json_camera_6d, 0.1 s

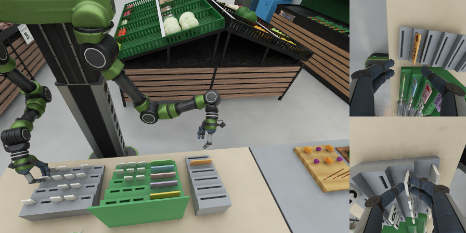R -645 299 806, 23 76 61, -9 -61 79, 9, tips 0 -14 145, 12 13 147, -12 12 146. L 152 132 872, -20 80 57, 15 60 -79, 56, tips 0 37 145, 12 -36 147, -12 -35 146. Base. Camera 1730, 5 -69 -72
{"right": {"position": [-0.645, 0.299, 0.806], "rotation": [-0.970, 0.230, 0.073, -0.085, -0.611, 0.787], "gripper": 0.009, "thumb": [0.000, -0.014, 0.145], "index": [0.012, 0.013, 0.147], "middle": [-0.012, 0.012, 0.146]}, "left": {"position": [0.152, 0.132, 0.872], "rotation": [0.967, 0.074, 0.243, 0.152, 0.596, -0.788], "gripper": 0.056, "thumb": [0.000, 0.037, 0.145], "index": [0.012, -0.036, 0.147], "middle": [-0.012, -0.035, 0.146]}, "base": [0.000, 0.000, 0.000]}

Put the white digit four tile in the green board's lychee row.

{"right": {"position": [-0.646, 0.302, 0.809], "rotation": [-0.972, 0.225, 0.066, -0.087, -0.607, 0.790], "gripper": 0.001, "thumb": [0.000, -0.009, 0.145], "index": [0.012, 0.008, 0.147], "middle": [-0.012, 0.007, 0.146]}, "left": {"position": [0.152, 0.132, 0.872], "rotation": [0.967, 0.074, 0.243, 0.152, 0.596, -0.788], "gripper": 0.056, "thumb": [0.000, 0.037, 0.145], "index": [0.012, -0.036, 0.147], "middle": [-0.012, -0.036, 0.146]}, "base": [0.000, 0.000, 0.000]}
